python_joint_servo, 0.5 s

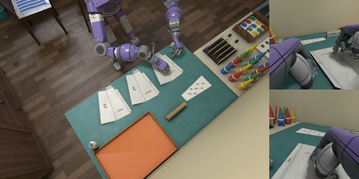R joints 76 25 -46 93 27 -45 56, 661 -11 25, 26 53 -81, 95 0 31, 0, tips 21 44 80, 17 48 124, 6 44 74, -10 40 66. L joints 67 40 -41 107 32 -44 56, 611 82 24, 26 -53 -81, -95 0 -31, 0, tips 21 -44 80, 17 -48 124, 6 -43 75, -10 -40 66. Torso joints 304. Base. Camera 953 -541 1021, -28 22 -93, 61 79 1
right.servo_j([1.319, 0.440, -0.795, 1.622, 0.465, -0.792, 0.971])
right.gripper.move(0.000)
right.move_thumb(0.021, 0.044, 0.080)
right.move_index(0.017, 0.048, 0.124)
right.move_middle(0.006, 0.044, 0.074)
right.move_ring(-0.010, 0.040, 0.066)
left.servo_j([1.172, 0.692, -0.718, 1.864, 0.560, -0.763, 0.971])
left.gripper.move(0.000)
left.move_thumb(0.021, -0.044, 0.080)
left.move_index(0.017, -0.048, 0.124)
left.move_middle(0.006, -0.043, 0.075)
left.move_ring(-0.010, -0.040, 0.066)
torso.move(0.304)
base.move(0.000, 0.000, 0.000)

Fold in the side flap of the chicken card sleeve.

right.servo_j([1.299, 0.434, -0.796, 1.609, 0.446, -0.769, 0.972])
right.move_thumb(0.021, 0.045, 0.081)
right.move_index(0.017, 0.048, 0.125)
right.move_middle(0.006, 0.044, 0.075)
left.servo_j([1.157, 0.681, -0.719, 1.852, 0.541, -0.749, 0.972])
left.move_middle(0.006, -0.044, 0.075)
left.move_ring(-0.009, -0.040, 0.066)
